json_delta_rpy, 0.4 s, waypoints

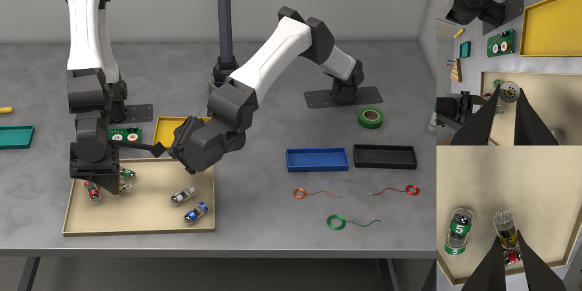R 337 -281 33, 14 -15 -98, 99 8 13, 21. L 276 -127 118, -48 -64 -60, 18 60 -78, 24. Camera 1167 -111 955, -71 5 -70, 9 100 -2

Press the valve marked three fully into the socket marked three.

{"right": {"position": {"x": -29.2, "y": 27.1, "z": 44.1}, "rotation": {"roll": -11.3, "pitch": -2.3, "yaw": 27.3}, "grip": 0.15}, "left": {"position": {"x": 29.2, "y": -0.8, "z": -10.3}, "rotation": {"roll": 0.5, "pitch": 11.4, "yaw": 7.7}, "grip": 0.19}}
